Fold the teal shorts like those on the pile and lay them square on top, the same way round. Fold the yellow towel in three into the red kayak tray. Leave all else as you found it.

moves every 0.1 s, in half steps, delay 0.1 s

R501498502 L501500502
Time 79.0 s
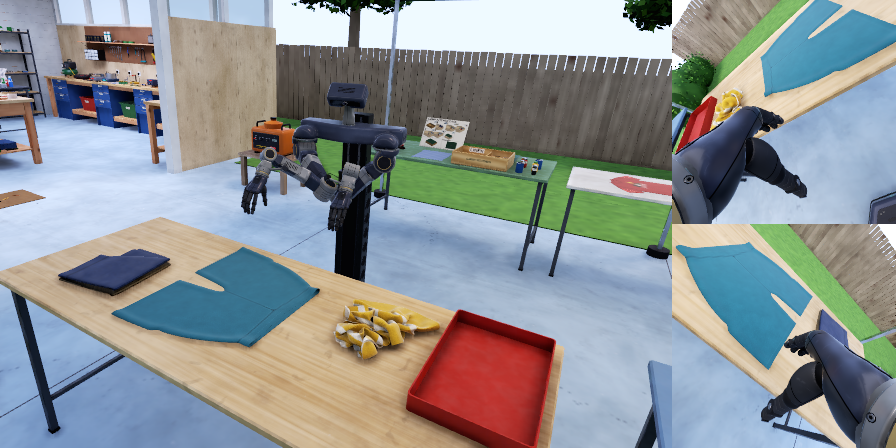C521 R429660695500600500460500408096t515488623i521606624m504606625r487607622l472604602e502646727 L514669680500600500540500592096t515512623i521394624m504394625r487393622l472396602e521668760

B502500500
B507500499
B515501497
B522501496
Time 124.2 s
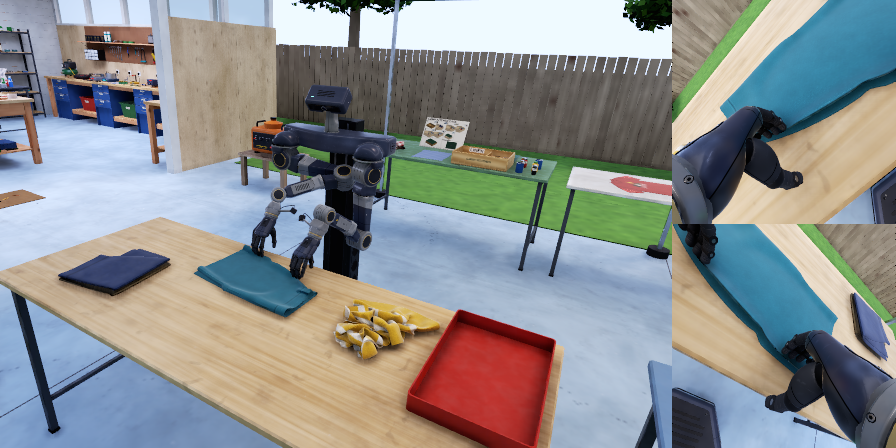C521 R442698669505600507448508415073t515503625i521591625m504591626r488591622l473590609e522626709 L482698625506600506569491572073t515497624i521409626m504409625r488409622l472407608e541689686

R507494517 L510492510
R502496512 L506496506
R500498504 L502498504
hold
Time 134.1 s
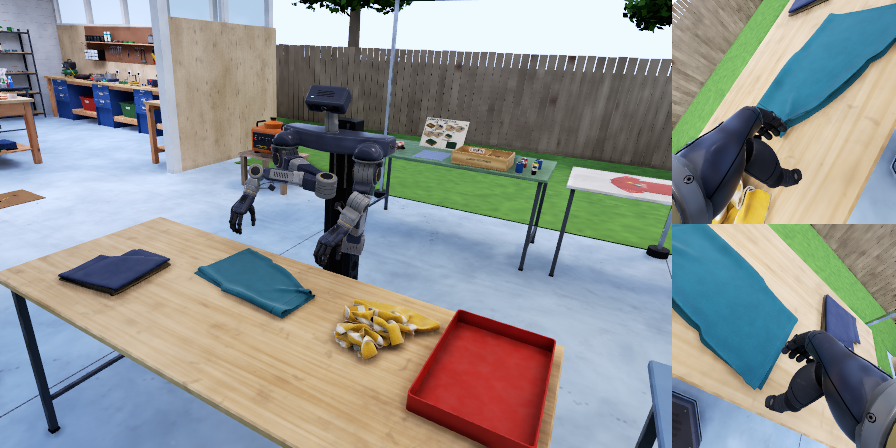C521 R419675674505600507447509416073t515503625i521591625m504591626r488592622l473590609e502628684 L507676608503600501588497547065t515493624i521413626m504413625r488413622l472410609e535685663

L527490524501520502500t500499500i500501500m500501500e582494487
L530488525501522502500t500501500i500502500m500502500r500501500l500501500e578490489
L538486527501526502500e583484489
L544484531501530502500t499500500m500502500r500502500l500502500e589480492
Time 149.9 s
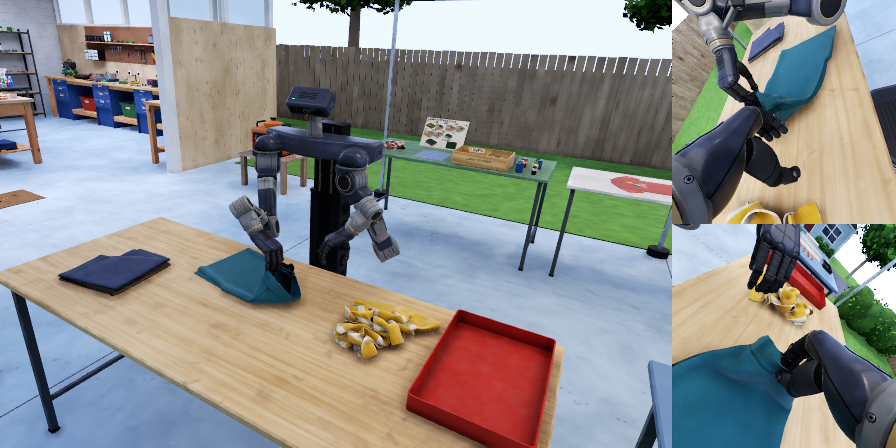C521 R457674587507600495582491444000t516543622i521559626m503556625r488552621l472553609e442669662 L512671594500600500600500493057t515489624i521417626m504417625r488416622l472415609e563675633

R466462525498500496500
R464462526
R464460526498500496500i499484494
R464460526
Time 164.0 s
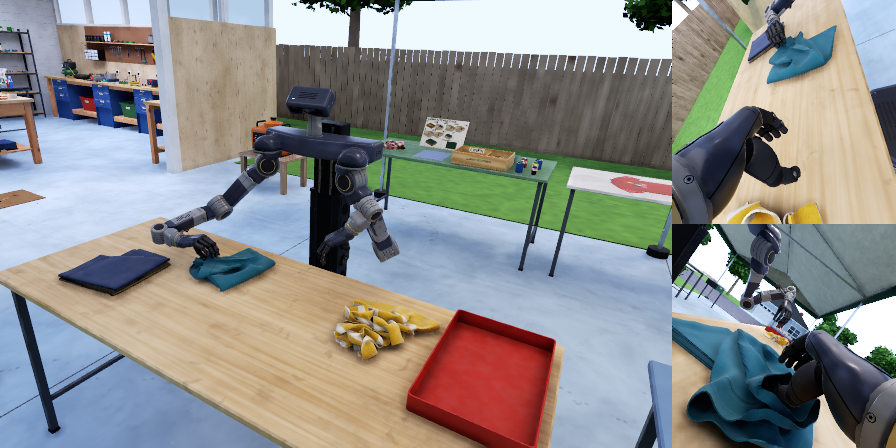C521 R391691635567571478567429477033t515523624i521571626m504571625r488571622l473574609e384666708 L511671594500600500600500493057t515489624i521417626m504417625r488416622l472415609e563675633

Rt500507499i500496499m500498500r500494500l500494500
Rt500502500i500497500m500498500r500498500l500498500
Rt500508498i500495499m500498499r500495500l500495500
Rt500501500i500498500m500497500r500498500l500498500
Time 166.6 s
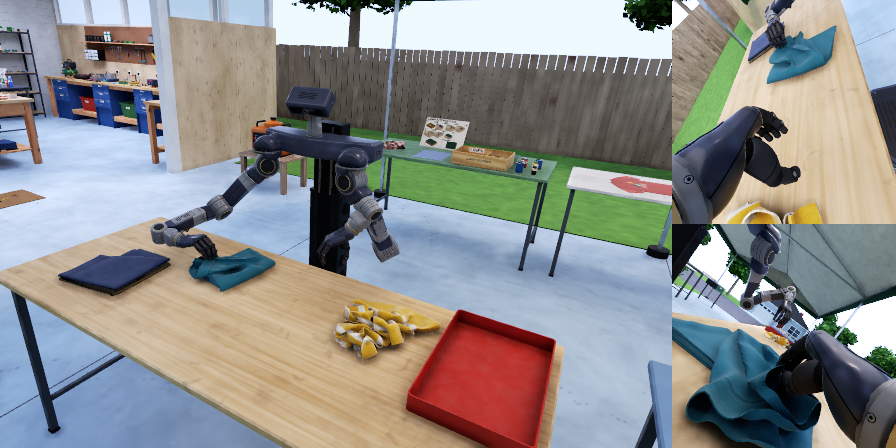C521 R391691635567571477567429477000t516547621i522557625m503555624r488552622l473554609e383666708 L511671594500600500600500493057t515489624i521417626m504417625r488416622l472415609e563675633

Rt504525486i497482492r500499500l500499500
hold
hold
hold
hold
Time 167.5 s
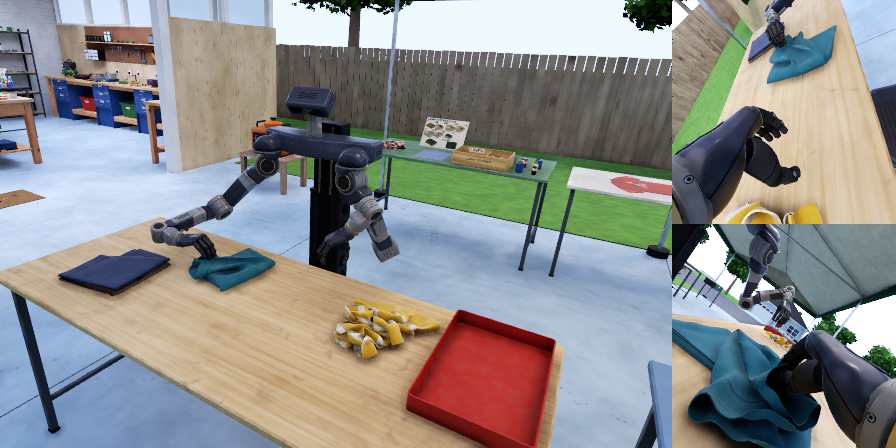C521 R390690636567571476566429476000t514548621i518558625m503555624r488551622l473553609e383666709 L511671594500600500600500493057t515489624i521417626m504417625r488416622l472415609e563675633

R486486519498506501500
R487488518500506500500
R487492518500508500500
R488496520500508500500
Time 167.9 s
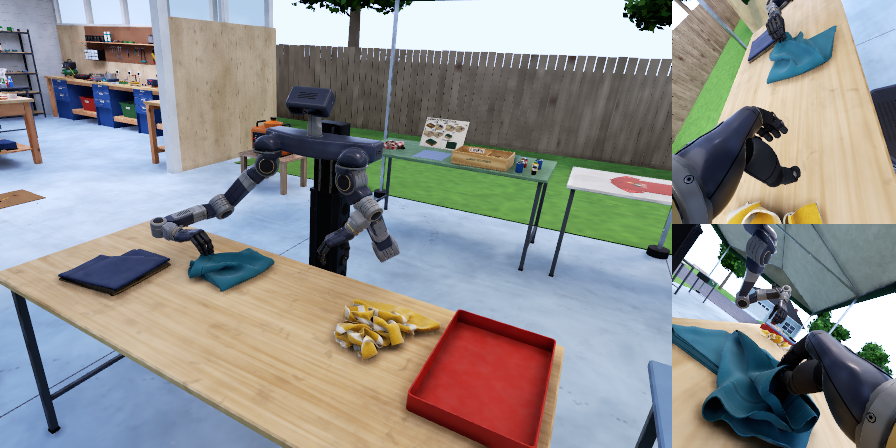C521 R387688640565571473566429473000t514548621i518558625m503555624r488551622l473553609e384667713 L511671594500600500600500493057t515489624i521417626m504417625r488416622l472415609e563675633

R489496522499508498500m501492496
R489498522499510498500
R489500522500512500500
R489502522500512500500e509504525
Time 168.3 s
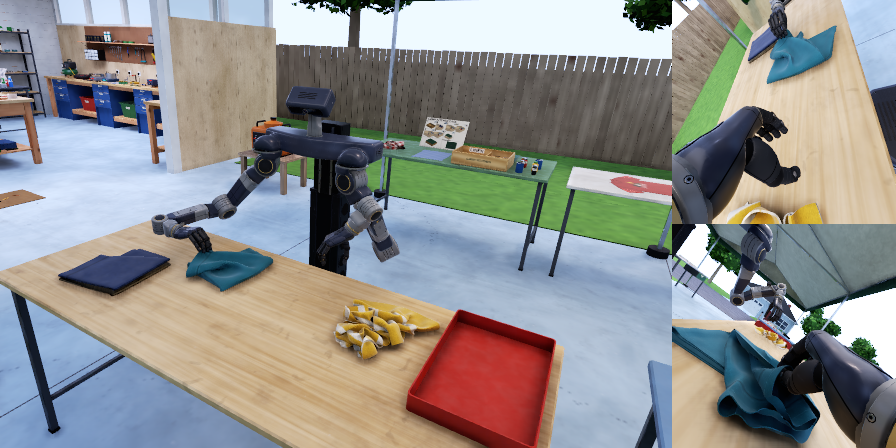C521 R384687644563570468563429468000t514548621i518558625m503555625r488551622l473553609e386668718 L511671594500600500600500493057t515489624i521417626m504417625r488416622l472415609e563675633

R489502522500512500500
R490504524499512498500
R493506524499512498500
R493508524500512500500
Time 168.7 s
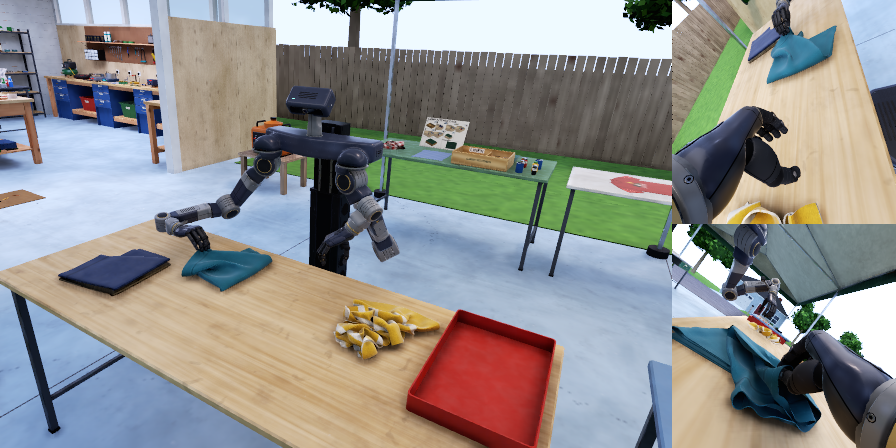C521 R382688648561570462559428463000t514549621i518558626m503555625r488551622l473553609e389670723 L511671594500600500600500493057t515489624i521417626m504417625r488416622l472415609e563675633

R492508523500510500500i502480491
R494504515500506500500
hold
hold
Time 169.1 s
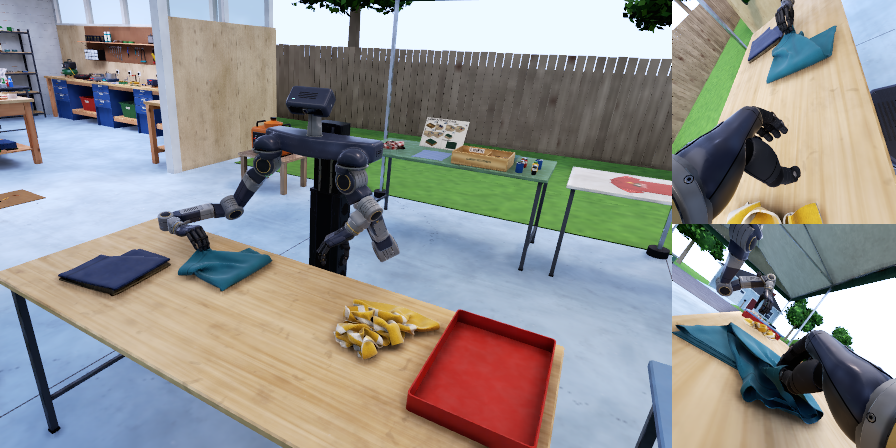C521 R380690652558570458556428459000t515549621i520558626m503555625r488551622l473553609e393672727 L511671594500600500600500493057t515489624i521417626m504417625r488416622l472415609e563675633

hold
hold
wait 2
R506500511500502500500
R509502520499506498500
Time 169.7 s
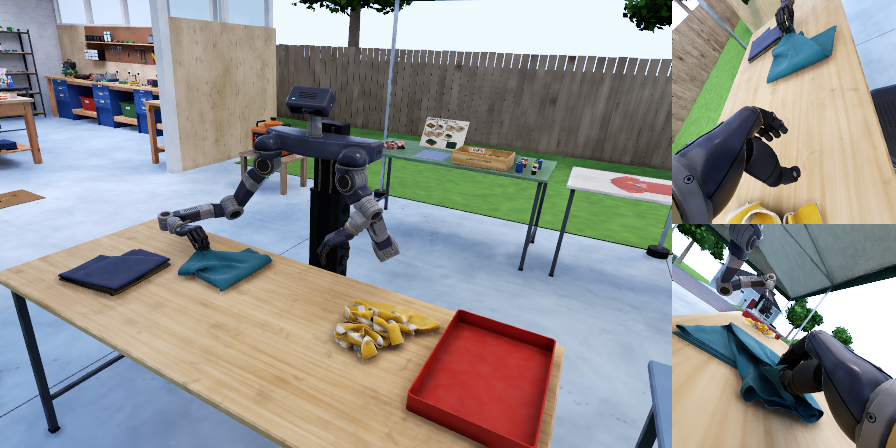C521 R380690652558570458557428459000t515549621i520558626m503555625r488551622l473553609e393672727 L511671594500600500600499493057t515489624i521417626m504417625r488416622l472415609e563675633

R510502522499506498500e519508522
R509502520500506500500e515504524
R508504518500506500500e514504522
R509506516500504500500e515504519
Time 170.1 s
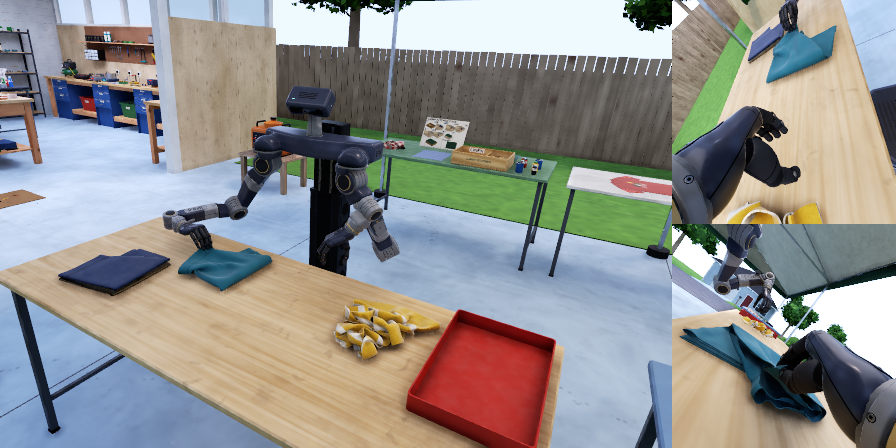C521 R382691656556569455554428457000t515549621i520559626m503555625r488551622l473553609e397674731 L511671594500600500600500493057t515489624i521417626m504417625r488416622l472415609e563675633

R509508516502502504500e512502514
R506510515503502505500
R505506509502500504500
R502502504
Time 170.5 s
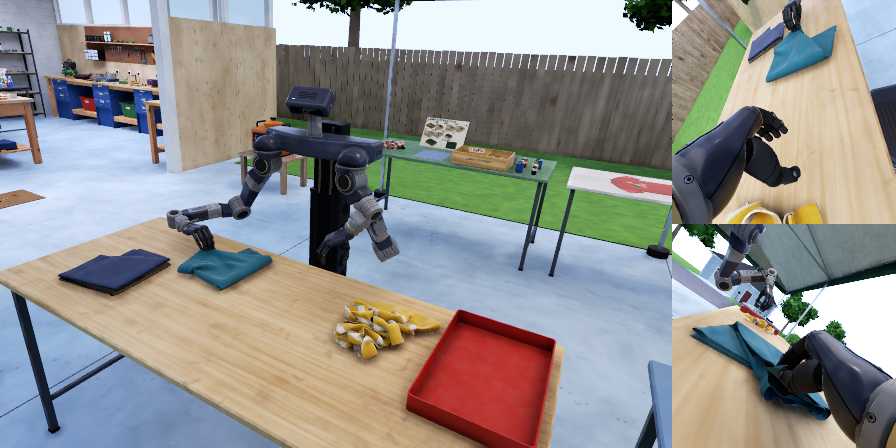C521 R383693659554571455555430455000t515549621i520559626m503555625r488551622l473553609e400675734 L511671594500600500600500493057t515489624i521417626m504417625r488416622l472415609e563675633

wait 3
Rt504523487i500480492
Rt503515492i500484494m501494497r500501500l500502500
Rt500498500i500494498m501501500r500506500l500506500
Rt499486503i500501499m500505500r500509500
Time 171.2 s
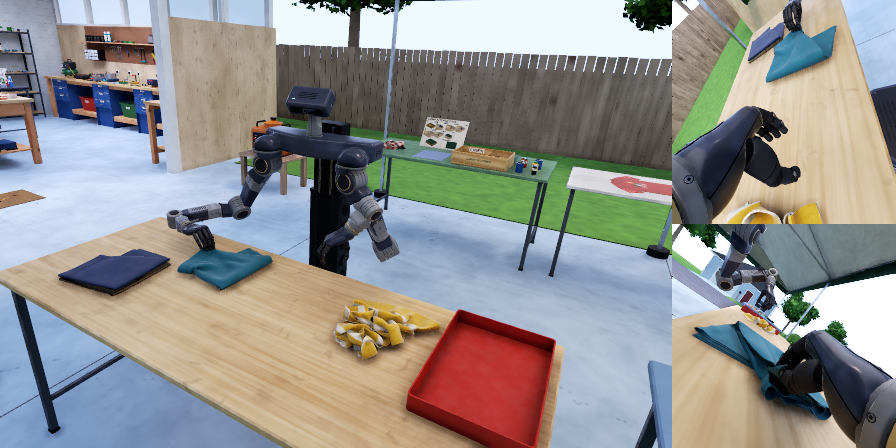C521 R383693659554571455555430455000t516549621i521558626m504555625r488551622l473553609e400675734 L511671594500600500600500493057t515489624i521417626m504417625r488416622l472415609e563675633

Rt499484504i500502500m500505501l500507500
Rt500485503m500504500
Ri500504500m500504500r500504500l500506500
Rt500497500m500503500
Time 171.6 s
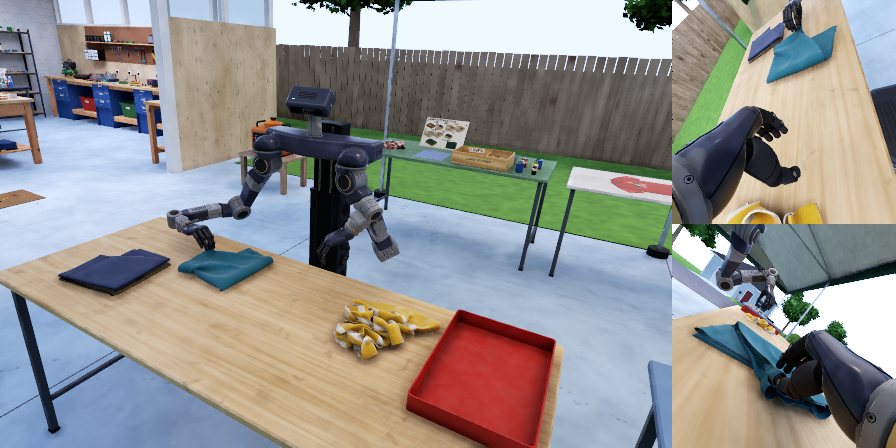C521 R383693659554571455555430455011t515534624i521560626m504560625r488560622l473561609e400675734 L511671594500600500600500493057t515489624i521417626m504417625r488416622l472415609e563675633

Ri500502500
hold
Rt500499500i500501500m500501500r500501500l500501500
hold
R499498503
R491496512
R481492520t500498500i500502500m500502500r500502500l500502500
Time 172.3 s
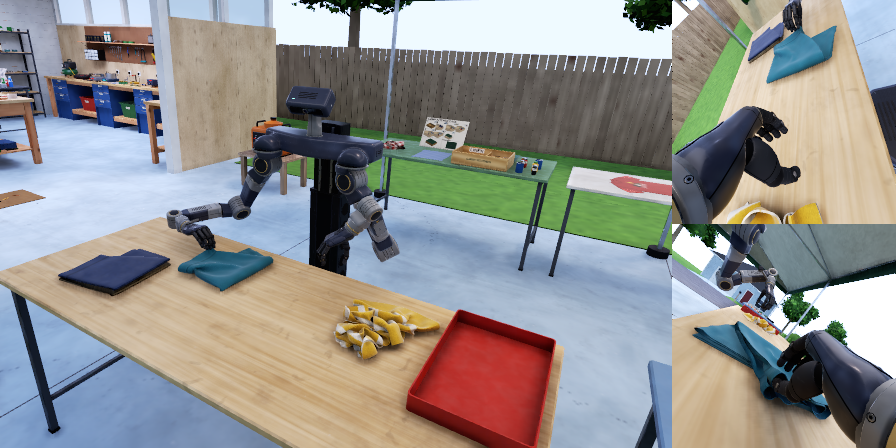C521 R383693659554571455555430455018t515530624i521563625m504564625r487564622l473566609e400675734 L511671594500600500600500493057t515489624i521417626m504417625r488416622l472415609e563675633

R478490521e480482513
R479488520t500496500i500504500m500504500r500504500l500504500e475476521
R478484521e477478517
R478480521t500496500i500504500m500503500r500504500l500503500e482482510
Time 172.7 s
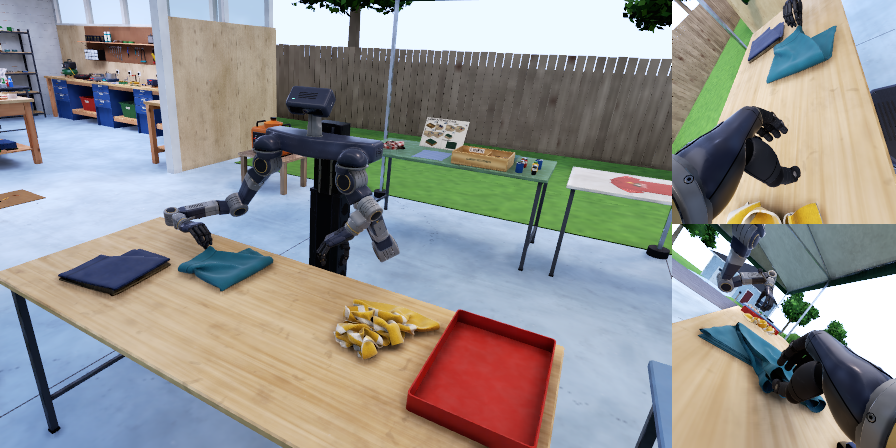C521 R378691663554571455555430455023t515528624i521566625m504566625r487566622l473568609e396671737 L511671594500600500600500493057t515489624i521417626m504417625r488416622l472415609e563675633

R484478516501500502500t500497500i500503500m500503500r500503500l500503500e484482509
R490476510504500503500t500496500i500503500m500503500r500503500l500503500e486482512
R496474505507498508500t500496500i500503500m500504500r500504500l500504500e489484513
R503472501510498515500i500503500m500504500e489484513
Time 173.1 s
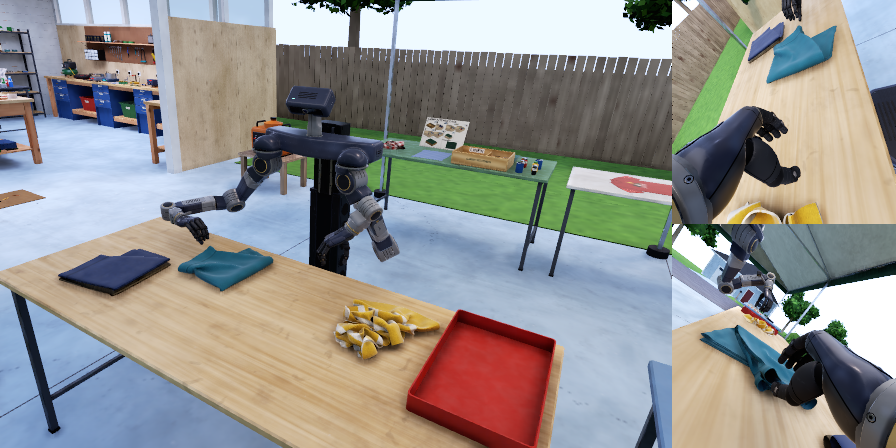C521 R374686667553572456556431454031t514524624i521570625m504570625r487570622l473572609e392667740 L511671594501600500600499493057t515489624i521417626m504417625r488416622l472415609e563675633

R504468500514498517500t501496500i500504500m500504500r500504500l500504500
R504466500513498516500t501496500i500504500m500503500r500503500l500503500
R504464498513496516500t500495500i500505500m500504500r500504500l500505500
R504464498514496517500r500503500
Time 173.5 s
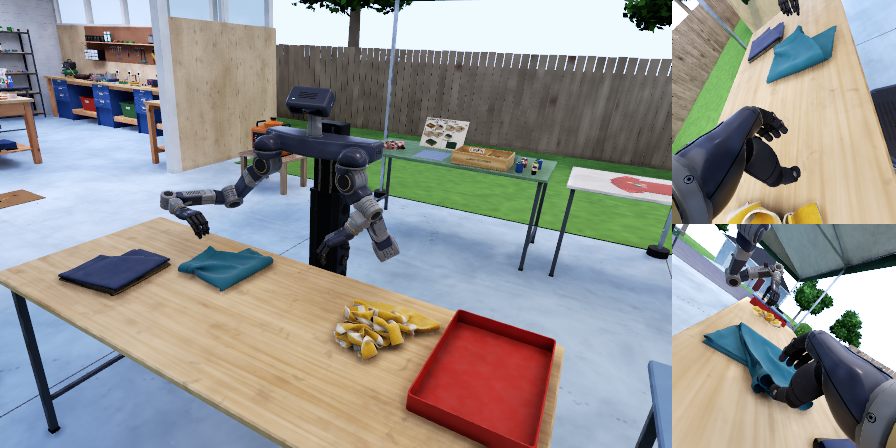C521 R374680667545582464564443449040t515519624i521575625m504575625r487575622l473577609e390664742 L511671594501600500600499493057t515489624i521417626m504417625r488416622l472415609e563675633

R507462496511498517500t500495500i500504500m500505500r500505500l500505500
R507462496510498515500
R504476500508498510500
R503492501
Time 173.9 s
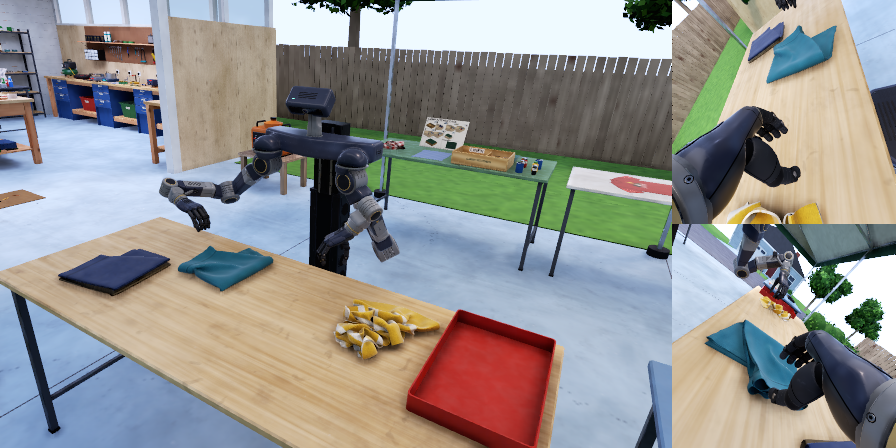C521 R375672666534590474572457446051t515514624i521579625m504580625r487580622l473583609e386659743 L511671594501600500600499493057t515489624i521417626m504417625r488416622l472415609e563675633

hold
hold
R515498478503500505500i500501500e493494495 L471500525501506502500e512492500
R532498455508498510500t500499500m500501500r500501500l500501500e485492485 L439500547501512502500l500499500e526484497
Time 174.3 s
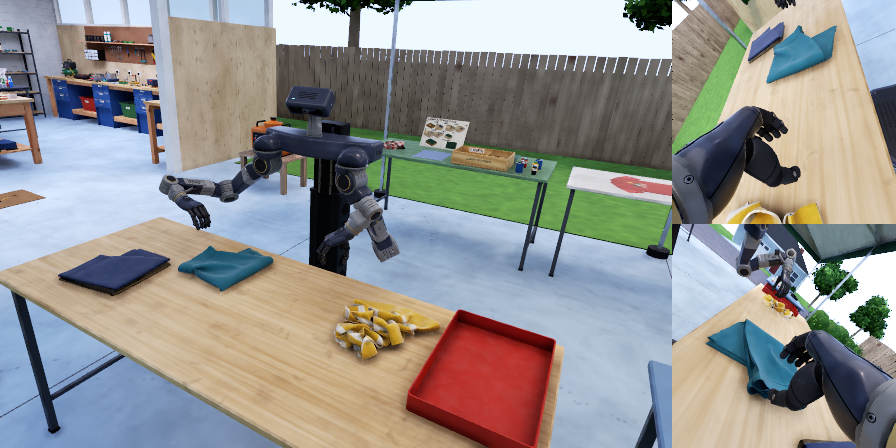C521 R375672666533591475573459445052t515513624i521580625m504581625r487581622l473583609e385658744 L510671594500600500600500493057t515489624i521417626m504417625r488416622l472415609e563675633

R536500446508498511500i500501500e481492478 L431500554499514503500e532476492
R536500446508500511500t500499500i500501500 L433500553500514504500e530472484
R536500446508500511500 L436502554502514504500e508484477
R536500446507498512500t500499500i500501500m500501500r500501500l500501500 L435504552502516504500t500501500e484500475
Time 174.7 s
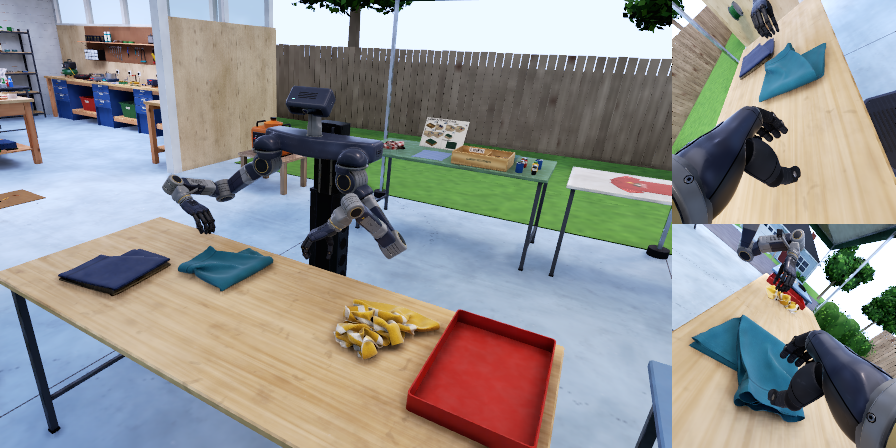C521 R382672654525595482576469443054t515512624i521581625m504581625r487582622l473584609e381656739 L495671606499600501598501482057t515489624i521417626m504417625r488416622l472414609e569670631

R536502446506498511500 L434504550501514506500e471506472
R538502445506500511500t500499500i500501500r500501500 L437504548500514504500e468506472
R537502443507500512500 L439504547500514504500e465504469
R537502443507498512500t500499500i500501500m500501500r500501500 L440504544500514504500
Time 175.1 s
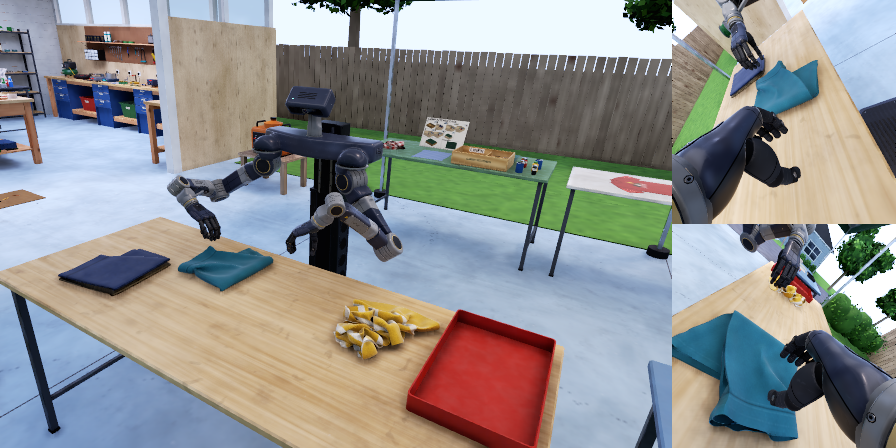C521 R390672641517598488579479443055t515512624i521582625m504582625r487583622l473585609e376653731 L480672616497600501596504471058t515490624i521417626m504417625r488416622l472414609e564670624

R537504443508498511500 L442506543500514504500
R537504443508500511500t500499500i500501500r500501500l500501500 L443506542502514504500i500499500m500499500
R538506445507500512500 L445506542502514504500
R540506444506500511500t500499500i500501500m500501500r500501500l500501500e486476437 L446508539500514504500
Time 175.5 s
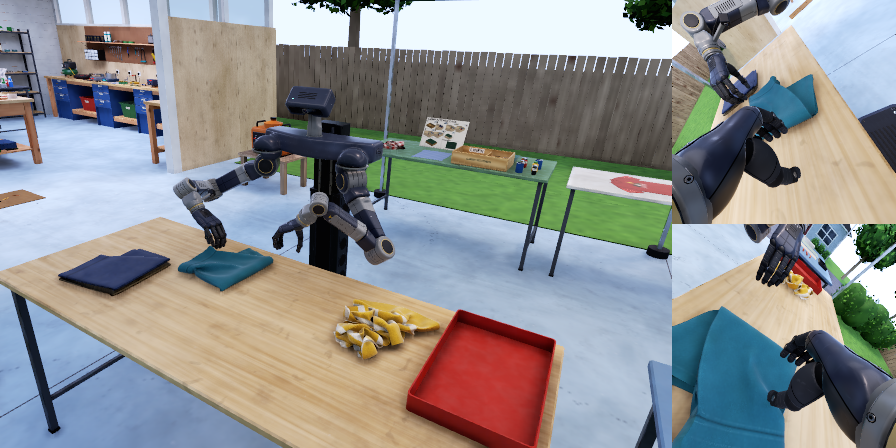C521 R398674629508600495581490442057t515511624i521583625m504583625r487583622l473586609e371649718 L467674626495600503592506461058t515490624i521417626m504417625r488416622l472414609e555670617

R539506442506498511500 L446508539501514506500
R538508440506498511500 L446510539501514506500
R543514433506500511500 L443514538502512504500
R547520428505500509500 L442520539502510504500
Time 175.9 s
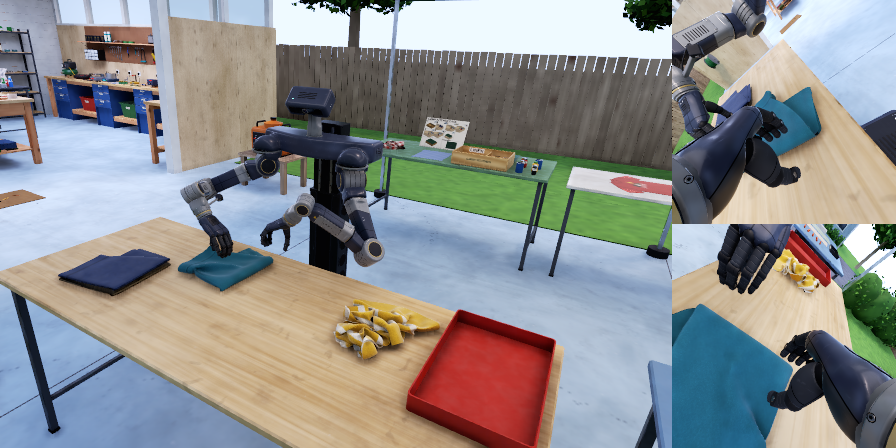C521 R406676615500600501582500443058t515510624i521583625m504584625r487584622l472586609e369644703 L454676634492600504587509451059t515490624i521416626m504416625r488416622l472414609e544670611

R543528433505500509500e516484421 L447528536503510505500
R537538443505500509500e518488433 L457538530503510505500
R523550467e519506460 L476552518501508506500e501516522
R510556490500500504500 L492558507500504504500
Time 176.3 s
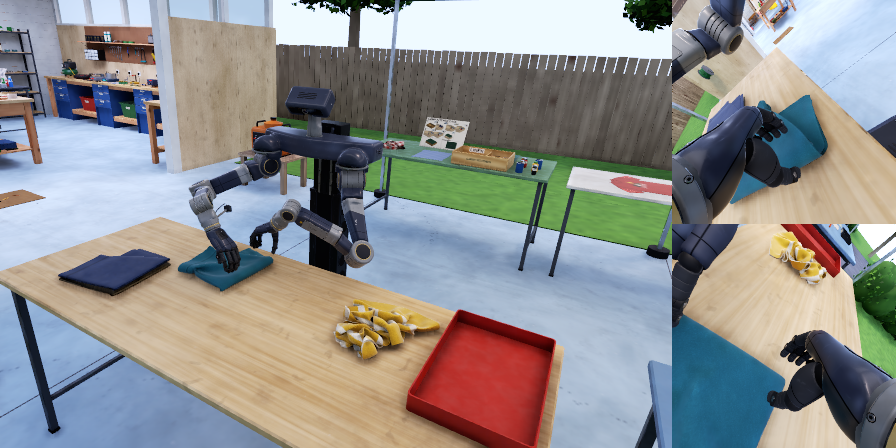C521 R414684601494600505582508444058t515510624i521583625m504584625r487584622l473586609e373641685 L443684641491599507583512445059t515490624i521416626m504416625r488416622l472414609e535672610

R504536500 L499536503
R501512502 L502510504
hold
hold
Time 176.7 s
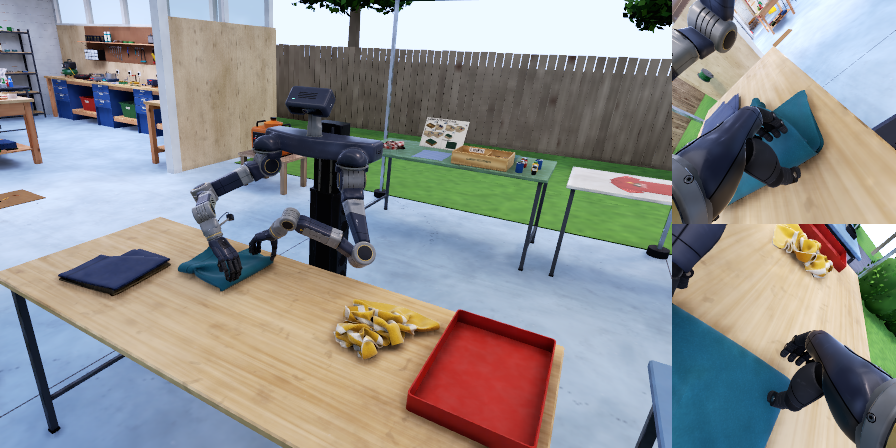C521 R415690601492600505582509443058t515510624i521583625m504584625r487584622l473586609e375644684 L443690642489599507582513444059t515490624i521416626m504416625r488416622l472414609e537675615

hold
hold
L502500499
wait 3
R499508503 L496510500
